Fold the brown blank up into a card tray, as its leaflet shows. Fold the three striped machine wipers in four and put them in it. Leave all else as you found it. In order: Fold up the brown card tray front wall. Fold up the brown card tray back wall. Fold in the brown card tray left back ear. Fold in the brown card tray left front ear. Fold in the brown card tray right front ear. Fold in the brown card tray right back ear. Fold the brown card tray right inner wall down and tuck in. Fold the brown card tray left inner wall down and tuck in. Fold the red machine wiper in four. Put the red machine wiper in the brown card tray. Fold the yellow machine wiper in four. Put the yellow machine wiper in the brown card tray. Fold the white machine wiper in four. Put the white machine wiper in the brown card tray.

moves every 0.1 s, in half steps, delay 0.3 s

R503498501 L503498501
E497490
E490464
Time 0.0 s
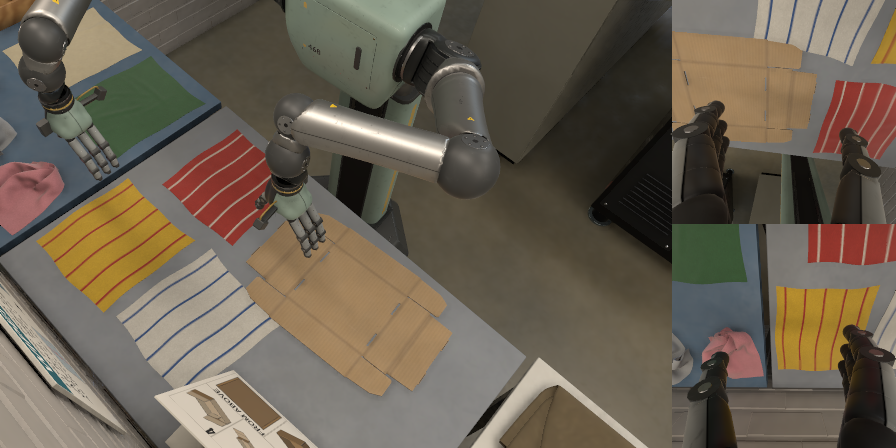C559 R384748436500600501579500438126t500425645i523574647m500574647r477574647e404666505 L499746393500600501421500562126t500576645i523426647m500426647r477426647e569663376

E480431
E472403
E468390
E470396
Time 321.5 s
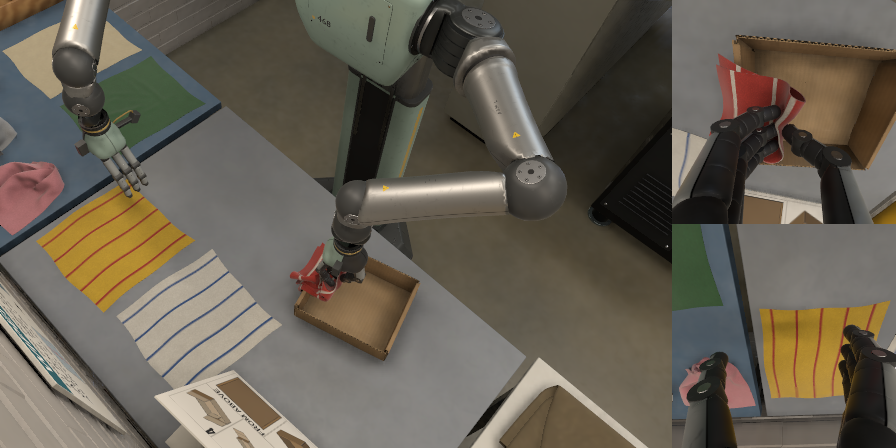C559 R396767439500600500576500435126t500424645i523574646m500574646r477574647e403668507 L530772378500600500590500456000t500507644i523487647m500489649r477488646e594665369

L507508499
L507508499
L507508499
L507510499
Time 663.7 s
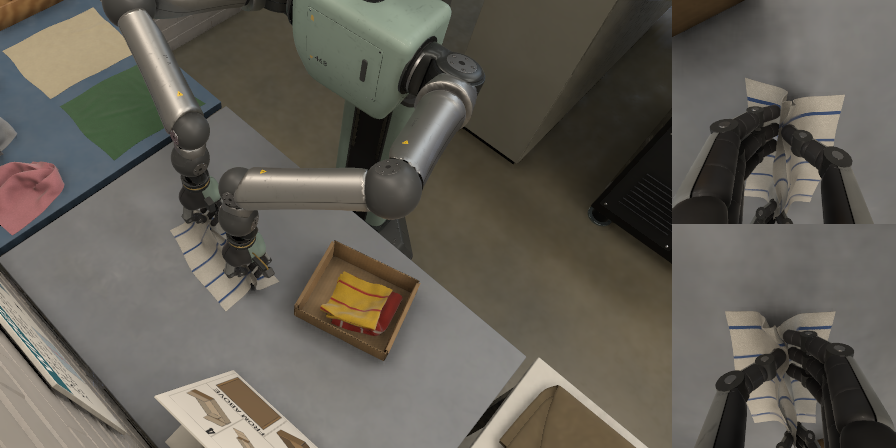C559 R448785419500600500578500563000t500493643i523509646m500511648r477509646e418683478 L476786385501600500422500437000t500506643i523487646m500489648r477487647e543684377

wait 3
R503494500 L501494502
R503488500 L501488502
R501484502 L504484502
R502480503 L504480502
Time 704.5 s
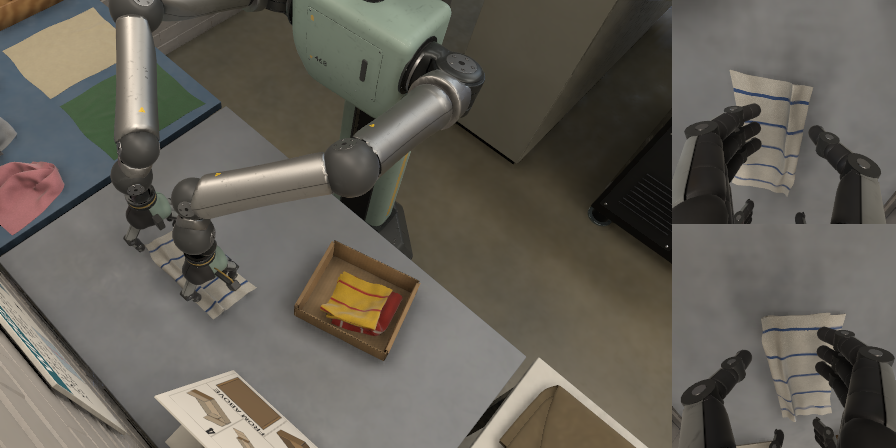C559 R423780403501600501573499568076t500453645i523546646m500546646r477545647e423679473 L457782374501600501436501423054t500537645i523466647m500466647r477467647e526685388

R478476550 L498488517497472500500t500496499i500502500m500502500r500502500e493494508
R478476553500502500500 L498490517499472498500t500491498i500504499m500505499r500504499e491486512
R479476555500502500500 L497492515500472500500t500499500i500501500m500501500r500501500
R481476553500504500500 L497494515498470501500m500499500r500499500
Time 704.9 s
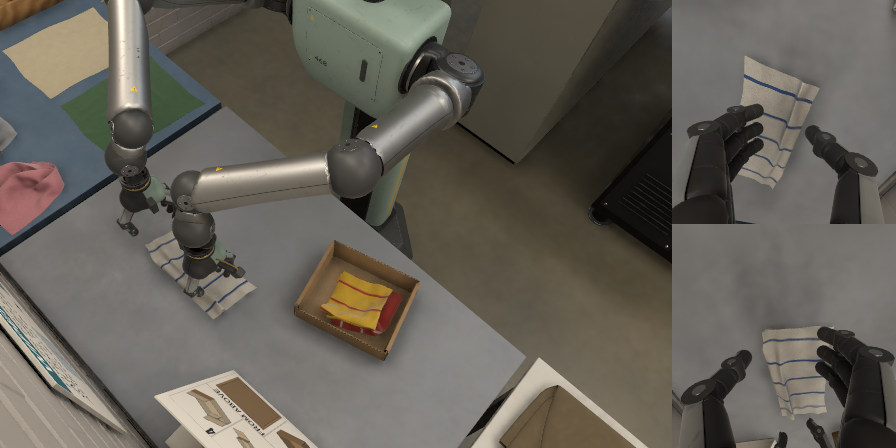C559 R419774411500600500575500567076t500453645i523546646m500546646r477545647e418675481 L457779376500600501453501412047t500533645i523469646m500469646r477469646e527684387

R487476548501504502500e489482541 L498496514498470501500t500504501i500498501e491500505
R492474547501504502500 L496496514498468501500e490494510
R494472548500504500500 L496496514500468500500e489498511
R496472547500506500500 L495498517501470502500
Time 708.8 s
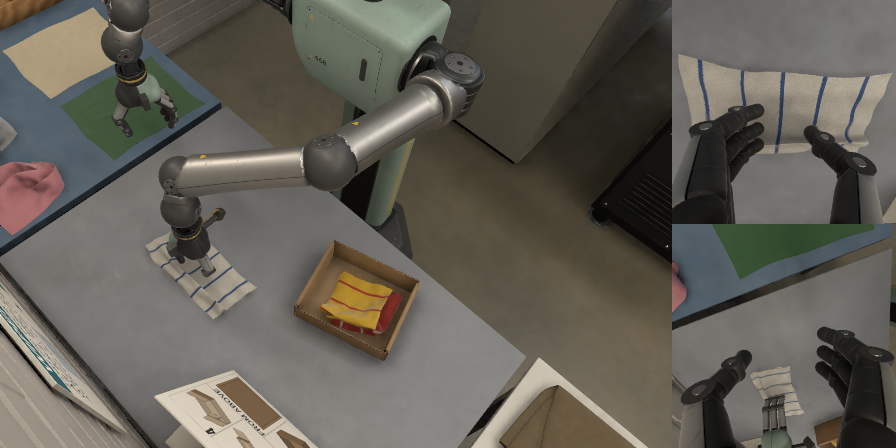C559 R415751459500600500585500553076t500453645i523546646m500546646r477545647e409663531 L447789390500600500569500428046t500532645i523469647m500469646r477469646e517692395

hold
L504502499
L503500500
hold
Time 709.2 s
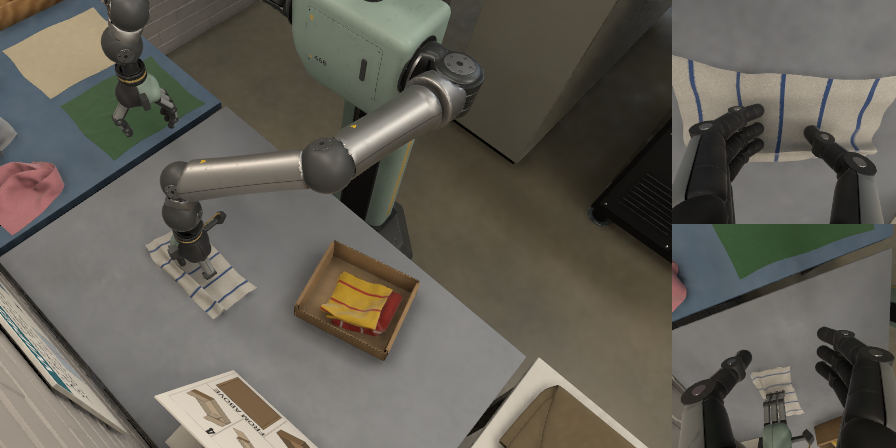C559 R414751459500600500585500553076t500453645i523546646m500546646r477545647e409663531 L447793390500600500569500428046t500532645i523469647m500469646r477469646e517694395

hold
L503500500
L503504500
L504506502
L503504500
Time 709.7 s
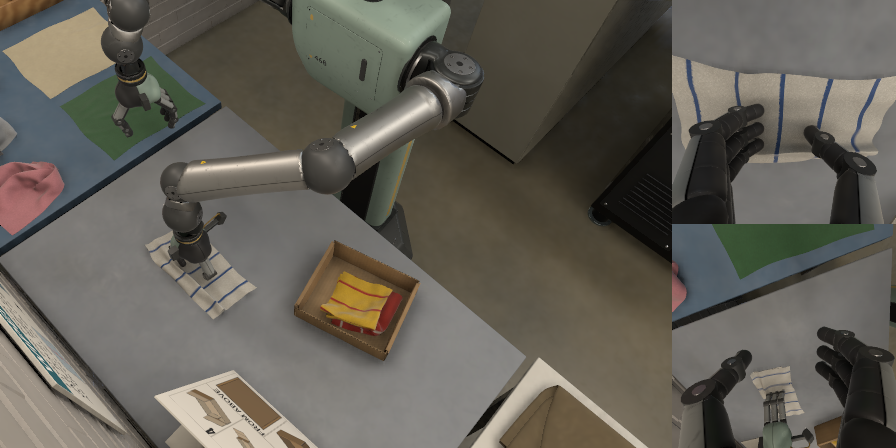C559 R414751459500600500585500553076t500453645i523546646m500546646r477545647e409663531 L447793390500600500569500428046t500532645i523469647m500469646r477469646e517695395

L503504500
L503506500
L503506500
hold
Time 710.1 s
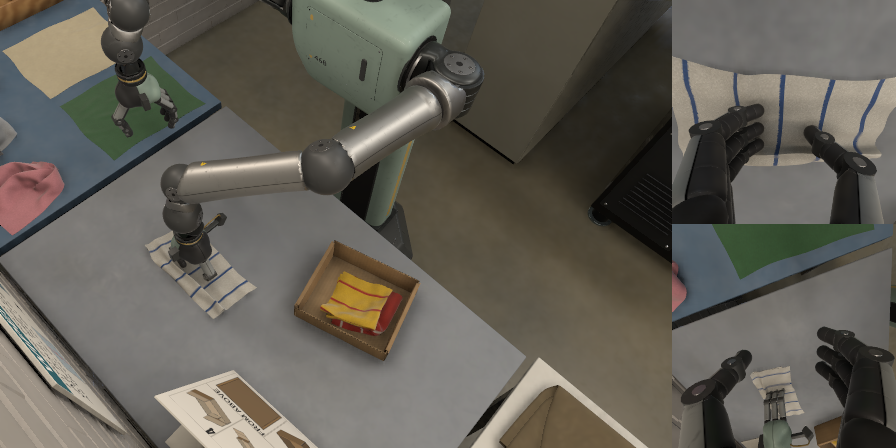C559 R415751459500600500585500553076t500453645i523546646m500546646r477545647e409663531 L447795390500600500569500428046t500532645i523469647m500469646r477469646e517696395

L503506500500500500500
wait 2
Lt500497500i500503500m500503500r500503500
Lt500495500i500504500m500504500r500504500
Lm500504500
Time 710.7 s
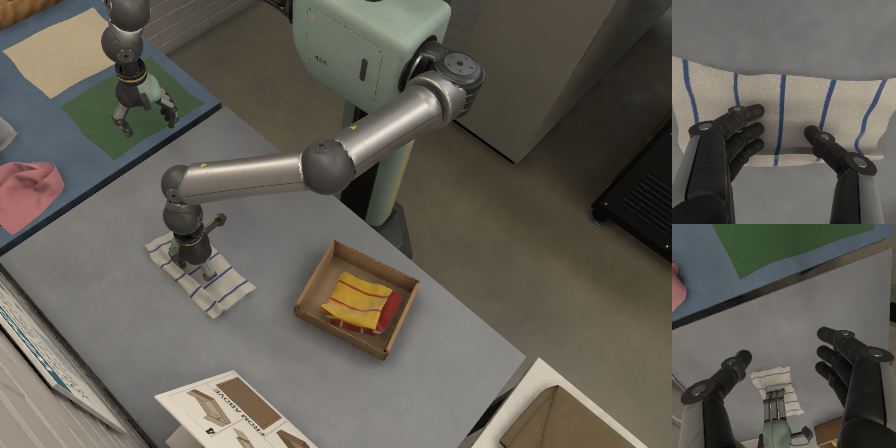C559 R415751459500600500585500553076t500453645i523546646m500546646r477545647e409663531 L447795390500600500569500428046t500533645i523469646m500469646r477469646e517696395

L506504501t500495500i500504500m500504500r500504500
Lt500495500i500504500m500504500r500504500
Lt500495500i500504500m500504500r500504500
Lt500495500i500504500m500504500r500504500
Lt500495500i500504500m500504500r500504500
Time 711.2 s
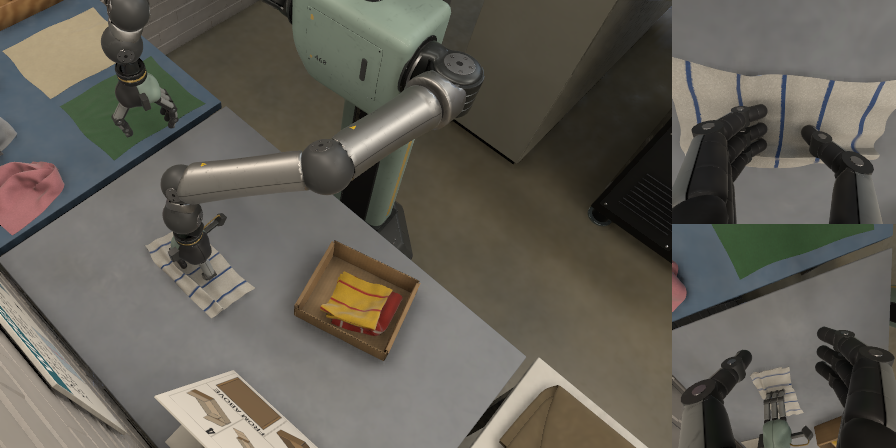C559 R414751459500600500585500553076t500453645i523546646m500546646r477545647e409663531 L447795390500600500569500428038t500529645i523473646m500473646r477473646e517696395

Lt500495500i500504500m500504500r500504500
L503506500t500495500m500504500r500504500
Lt500495500i500504500m500504500r500504500
Li500503501m500504501r500504501
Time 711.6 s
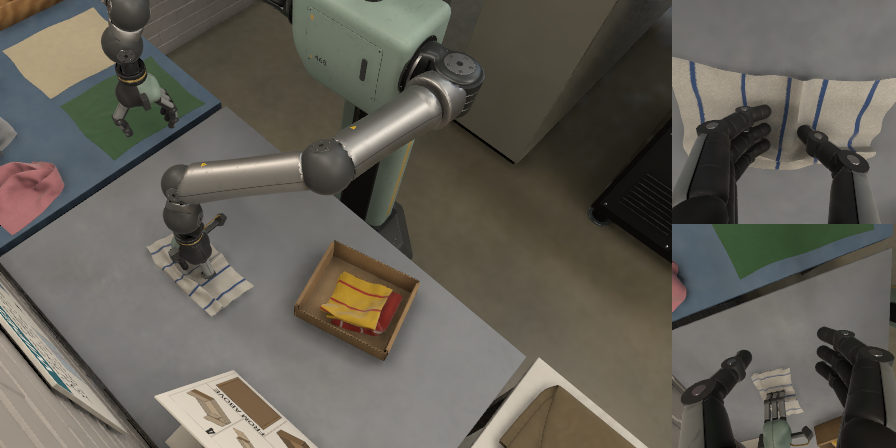C559 R415751459500600500585500553076t500453645i523546646m500546646r477545647e409663531 L447795390500600500569500428029t500524645i523477646m500478646r477478646e517696395

L504504502t500496501i500503501m500504501r500504501
Lt500496500i500504500m500504500r500504500
Lt500495500i500504500m500505500r500505500
Lt500495500i500505500m500505500r500505500
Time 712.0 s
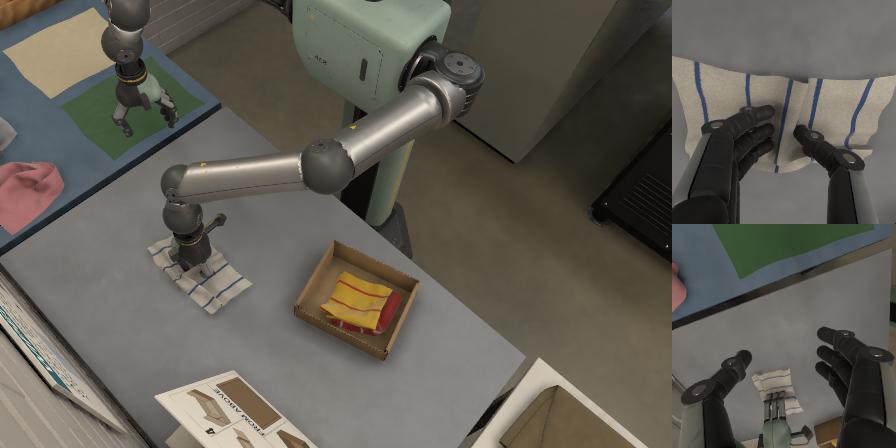C559 R415750459500600500585500553076t500453645i523546646m500546646r477545647e409663531 L447795390500600500569500428020t500520645i523481646m500482646r477482646e517696395

Lt500495500m500505500r500505500
Lt500495500i500504500m500505500r500505500
Lt500495500i500504500m500505500r500505500
Lt500495500i500504500m500505500r500505500
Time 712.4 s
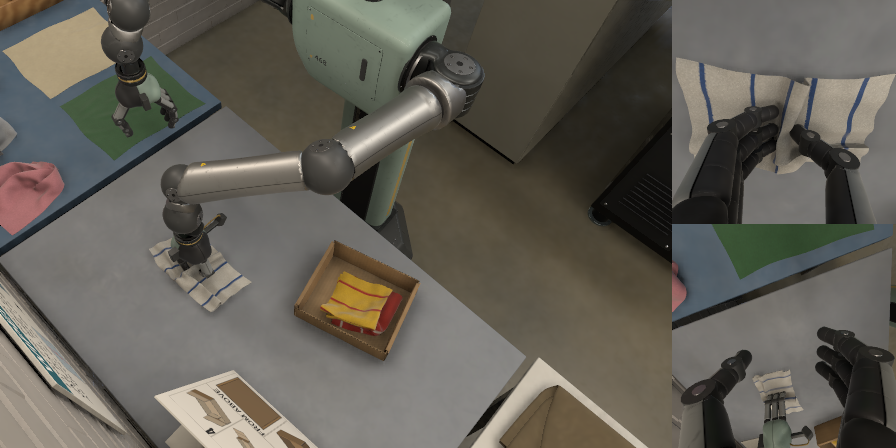C559 R415751459500600500585500553076t500453645i523546646m500546646r477545647e409663531 L447795390500600500569500428013t500516645i523485646m500486647r477486647e517696395

Lt500495500i500504500m500506500r500505500
Lt500495500i500504500m500506500r500505500
Lt500500499i500505501m500502500r500506500
Lt500500499i500505500m500501499r500506499
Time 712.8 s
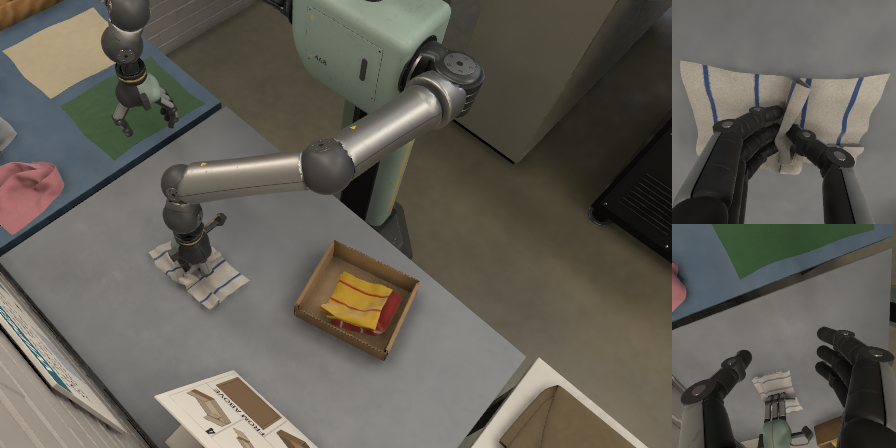C559 R415751459500600500585500553076t500453645i523546646m500546646r477545647e409663531 L447795390500600500569500428003t500511645i523490646m500490647r477492647e517696395

L504508499i500506500r500506499
Li500506499
Lt500493497i500503498m500505498r500504498
Lt500487495i500505497m500508497r500506497
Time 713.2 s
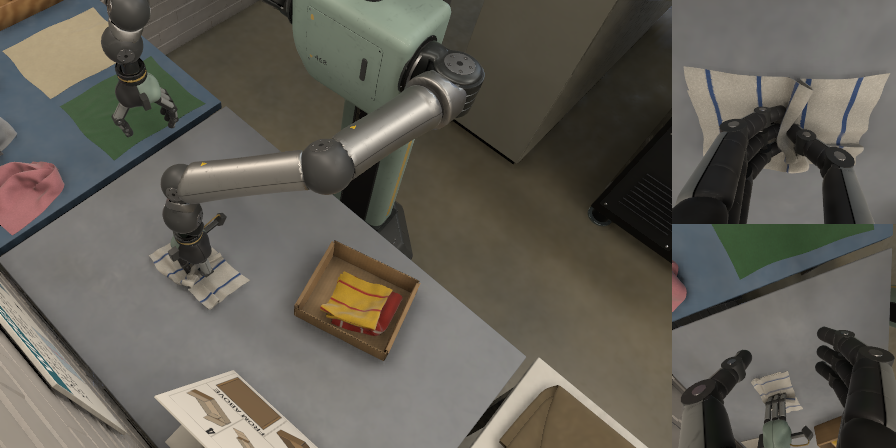C559 R415751459500600500585500553076t500453645i523546646m500546646r477545647e409663531 L447795390500600500569500428003t500512645i523494647m500491647r477496647e517696395

Lt500483492i500507496m500510496r500508496
hold
Li500506497
hold
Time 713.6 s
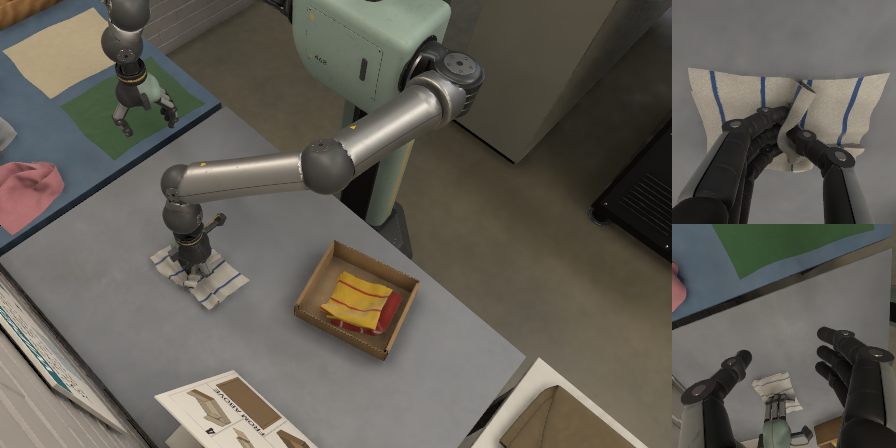C559 R415751459500600500585500553076t500453645i523546646m500546646r477545647e409663531 L447795390500600500569500428002t500511645i523497646m500491647r477499646e517696395

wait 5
L504504502
hold
hold
hold
L503496500
L504494502
L504490502
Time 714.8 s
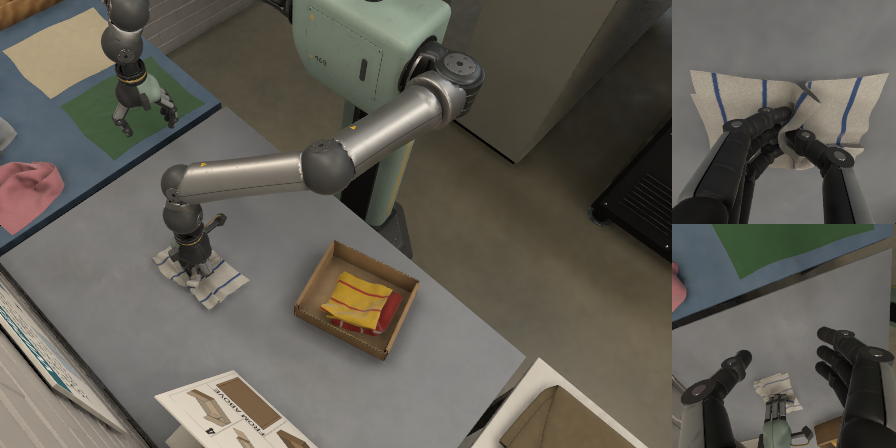C559 R415751459500600500585500553076t500453645i523546646m500546646r477545647e409663531 L447795390500600500569500428002t500510644i523499645m500491647r477501646e517696395

L504482499
L504478499
L504476502
L504476502
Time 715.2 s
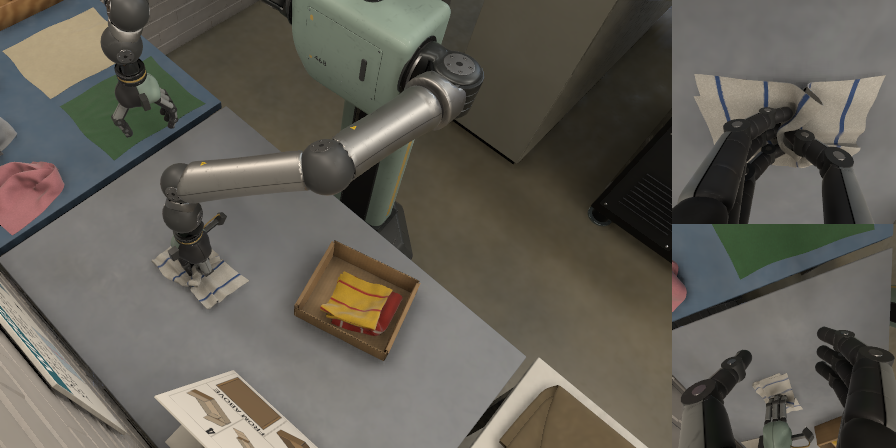C559 R414751459500600500585500553076t500453645i523546646m500546646r477545647e409663531 L447793390500600500569500428002t500509644i523500644m500490647r477502645e517695395

L503474500
L503476500
L504478502
L504478502
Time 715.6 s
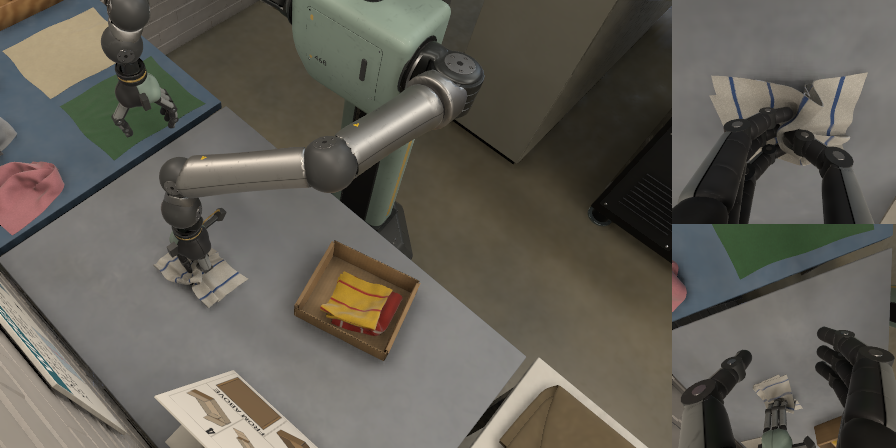C559 R415751459500600500585500553076t500453645i523546646m500546646r477545647e409663531 L447789390500600500569500428001t500509644i523500644m500490647r477502645e518692394

L503480500e495480509
L501482502
L504486502
L503492500
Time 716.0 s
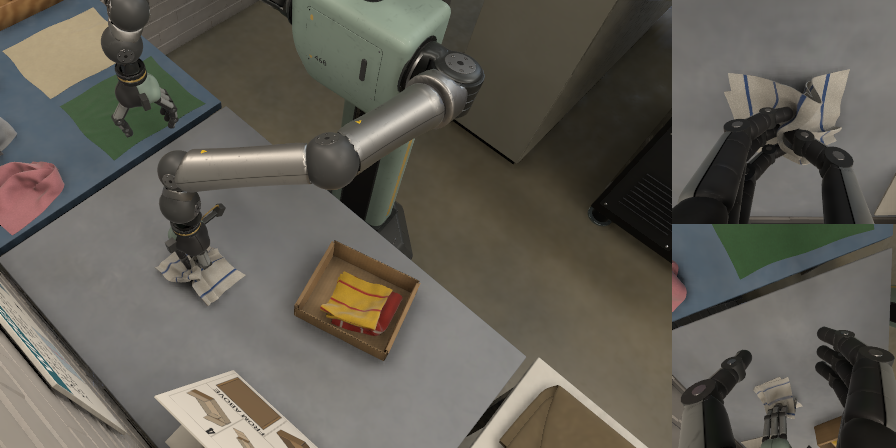C559 R415751459500600500585500553076t500453645i523546646m500546646r477545647e409663531 L447784390500600500569500428001t500509644i523500644m500490647r477502645e518690394

hold
hold
hold
hold
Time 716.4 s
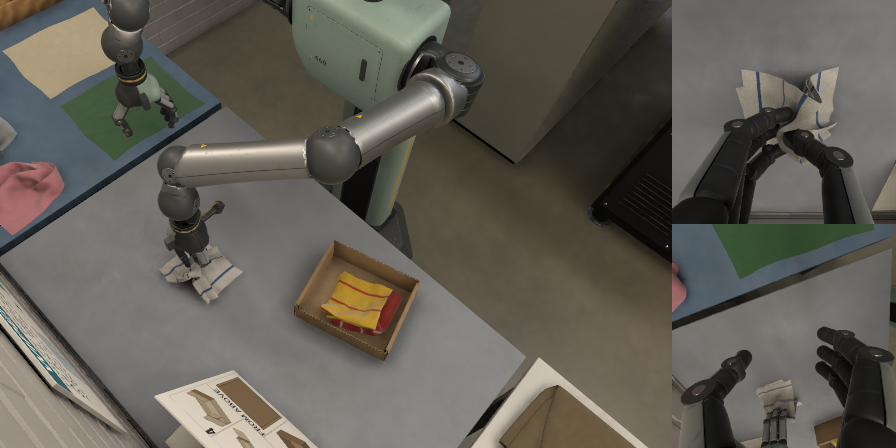C559 R415751459500600500585500553076t500453645i523546646m500546646r477545647e409663531 L447782390500600500569500428001t500509644i523500644m500490647r477502645e518687395

L504498502
Li500495500r500496500
hold
Li500495501r500496500
Li500493502r500496500
Li500493502r500495501
Li500493502r500495501
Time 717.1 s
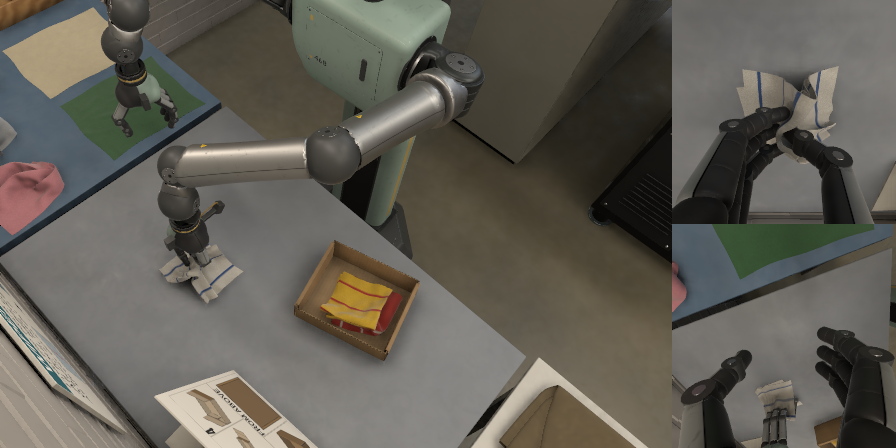C559 R415751459500600500585500553076t500453645i523546646m500546646r477545647e409663531 L447782390500600500569500428000t500508644i523496644m500490647r477498645e518687395

Lr500494501
Lr500494501
Li500499500r500494501
hold
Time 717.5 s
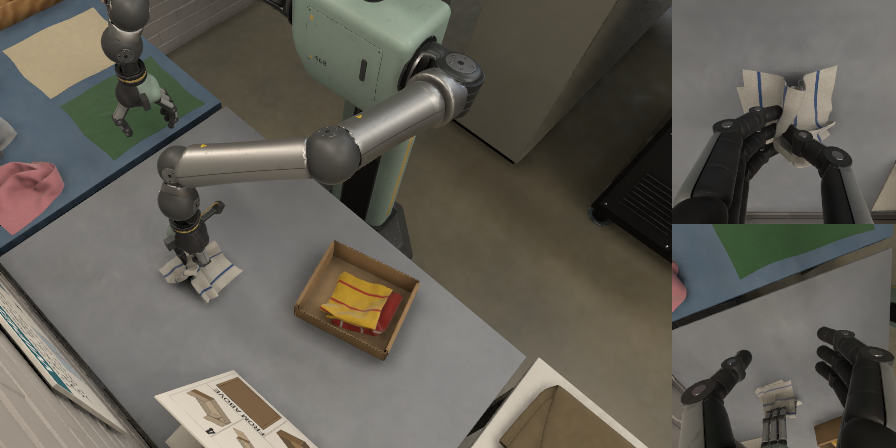C559 R415751459500600500585500553076t500453645i523546646m500546646r477545647e409663531 L447782390500600500569500428000t500507643i523489647m500489647r477494646e518687395

hold
hold
hold
L503490500
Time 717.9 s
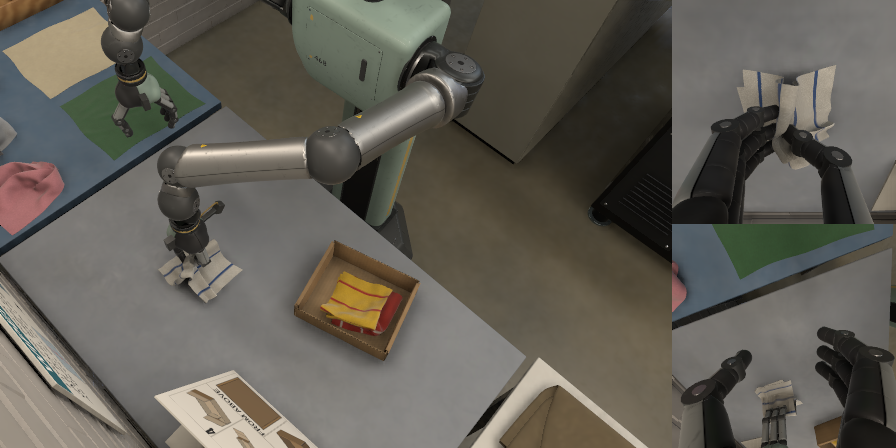C559 R415751459500600500585500553076t500453645i523546646m500546646r477545647e409663531 L447782390500600500569500428000t500507643i523487647m500489648r477487647e518687395

L503482500
L503476500
L504472502e498482507
L503466500e499468511
L503462500e496468514
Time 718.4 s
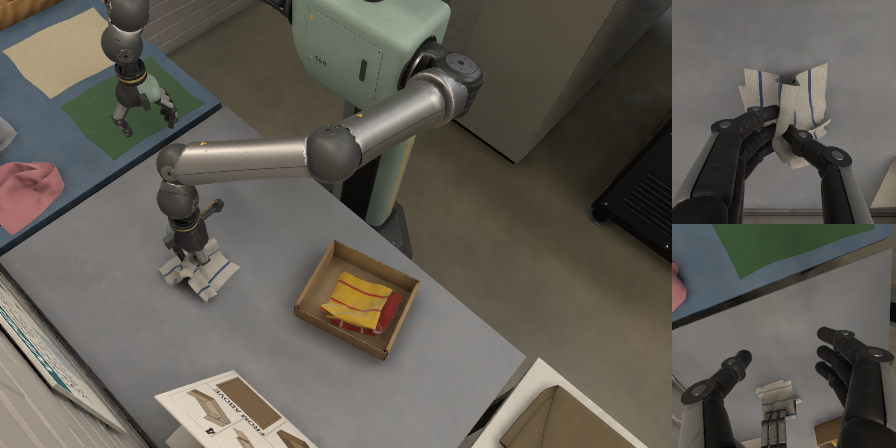C559 R414751459500600500585500553076t500453645i523546646m500546646r477545647e409663531 L447780390500600500569500428000t500507643i523487647m500489648r477487647e519686395

L504462502e500472510
L504462502
L504462499500498500500
L506462501e500476510
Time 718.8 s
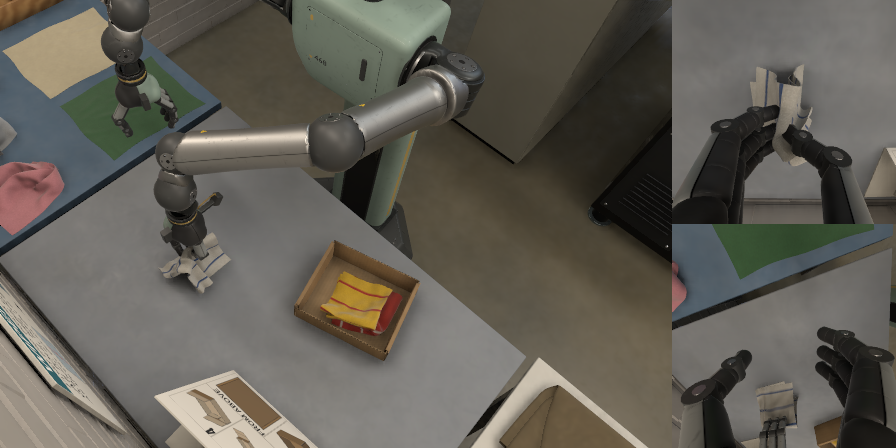C559 R415751459500600500585500553076t500453645i523546646m500546646r477545647e409663531 L447772390500600500569500427000t500507643i523487647m500489648r477487647e519679396

L510464503500496500500e503470510
L511464504500496500500e506472508
L514468504500496500500
L515472506502496499500
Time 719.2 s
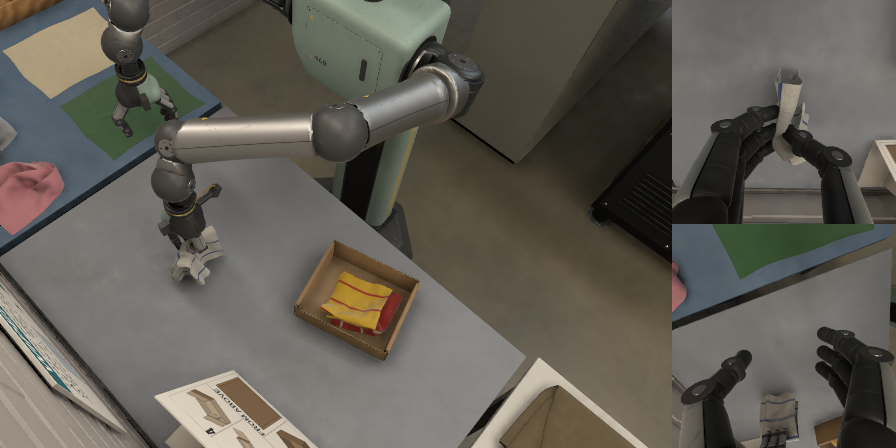C559 R414751459500600500585500553076t500453645i523546646m500546646r477545647e409663531 L447766390500600500570500428000t500507643i523487647m500489648r477487647e520674397

L514476504
L511482504500498500500
L510490503
hold
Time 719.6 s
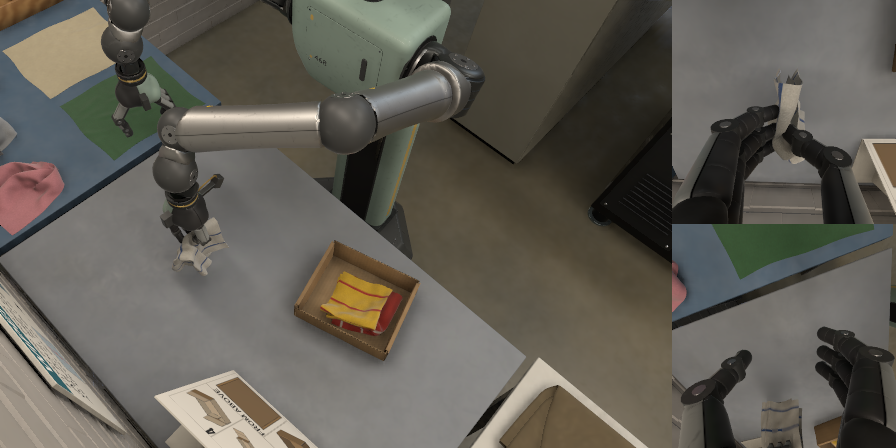C559 R415751459500600500585500553076t500453645i523546646m500546646r477545647e409663531 L450758391500600500572500431000t500507643i523487647m500489648r477487647e523668398

hold
hold
hold
hold
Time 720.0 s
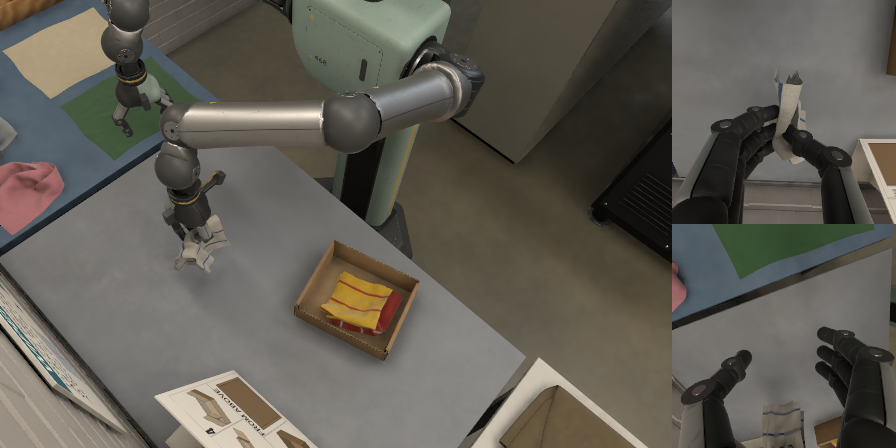C559 R415751459500600500585500553076t500453645i523546646m500546646r477545647e409663531 L451757392500600500572500431000t500507643i523487647m500489648r477487647e524667397

hold
hold
hold
hold
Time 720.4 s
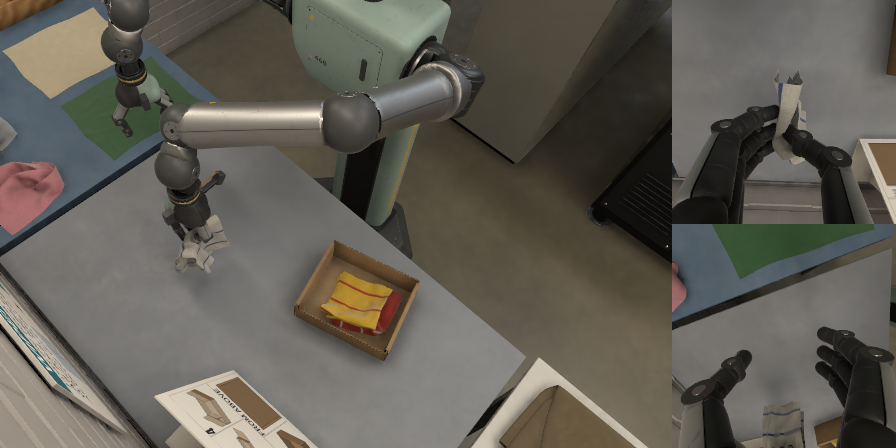C559 R414751459500600500585500553076t500453645i523546646m500546646r477545647e409663531 L451757392500600500572500431000t500507643i523487647m500489648r477487647e524667397

hold
hold
hold
hold
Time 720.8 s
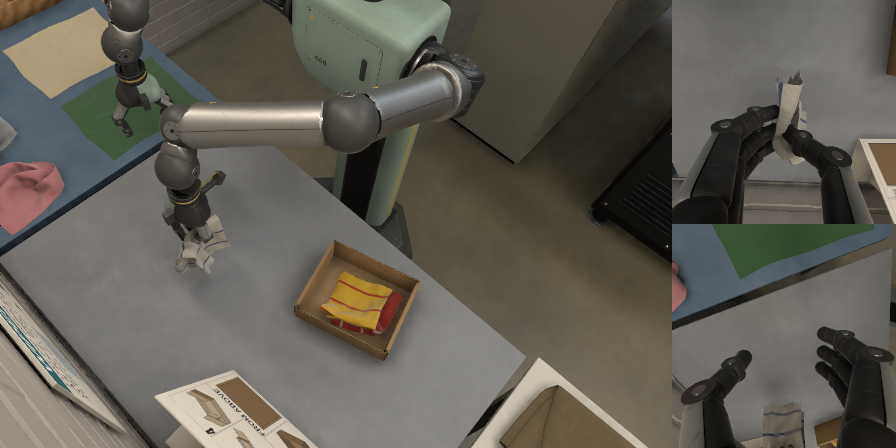C559 R415751459500600500585500553076t500453645i523546646m500546646r477545647e409663531 L451757392500600500572500431000t500507643i523487647m500489648r477487647e524667397

hold
hold
hold
hold
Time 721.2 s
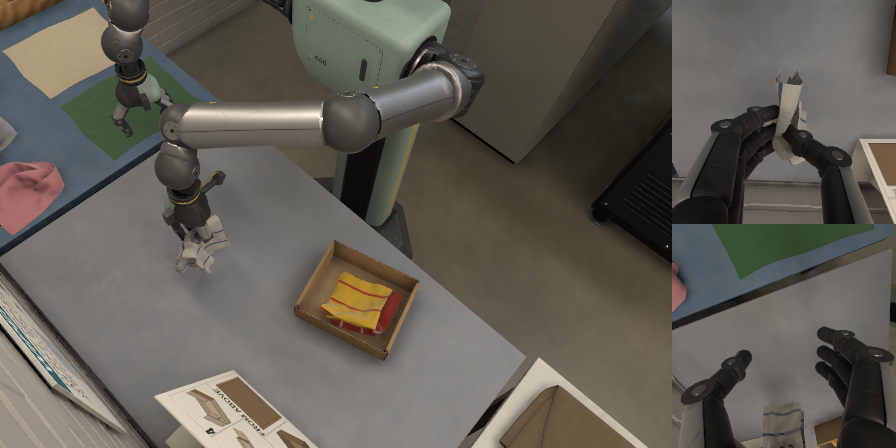C559 R415751459500600500585500553076t500453645i523546646m500546646r477545647e409663531 L451757392500600500572500431000t500507643i523487647m500489648r477487647e524667397

hold
hold
hold
hold
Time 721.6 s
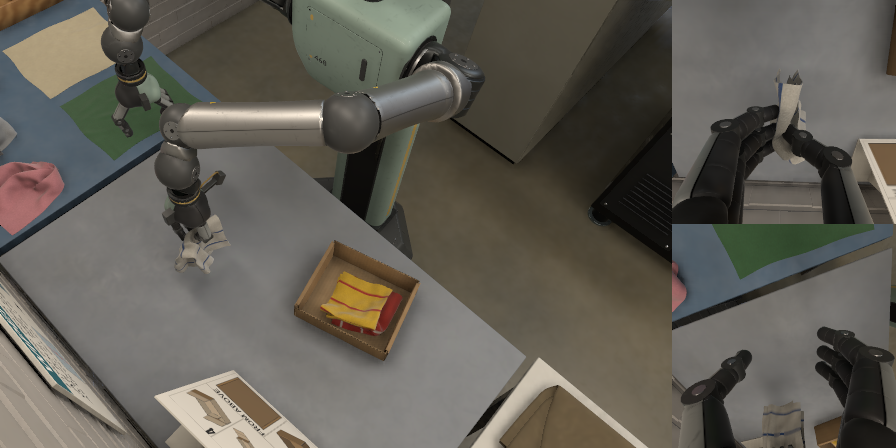C559 R415751459500600500585500553076t500453645i523546646m500546646r477545647e409663531 L451757392500600500572500431000t500507643i523487647m500489648r477487647e524667397

L513496500501498502500
L524496499501496502500e517488489
L530496496500494500500e520486490
L532496498500494500500e521488488
L533498500500494500500e525494483
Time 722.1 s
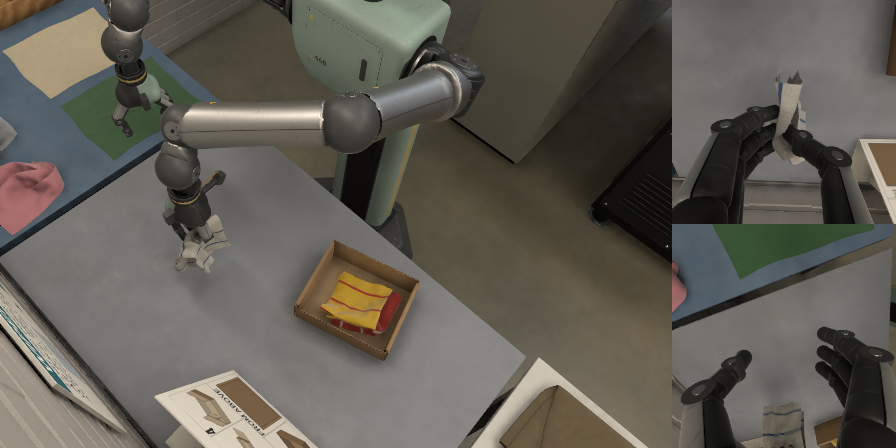C559 R414751459500600500585500553076t500453645i523546646m500546646r477545647e409663531 L451757392500600500573500431000t500507643i523487647m500489648r477487647e525667396

L534498498500494500500e525494483
L537498499500494500500
L537498499500494500500
L540498499500494500500
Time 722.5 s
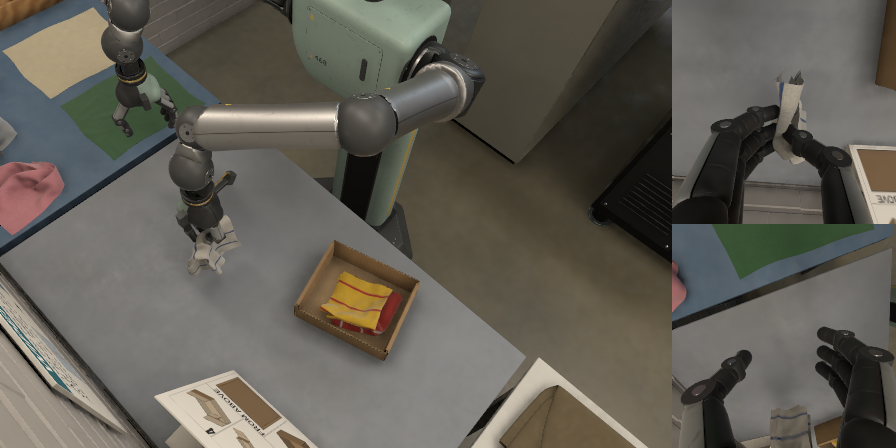C559 R415751459500600500585500553076t500453645i523546646m500546646r477545647e409663531 L457756391500600500576500434000t500507643i523487647m500489648r477487647e531664393

L540498499500492500500
L540498499500492500500
L543498499500492500500
L544498501500492500500
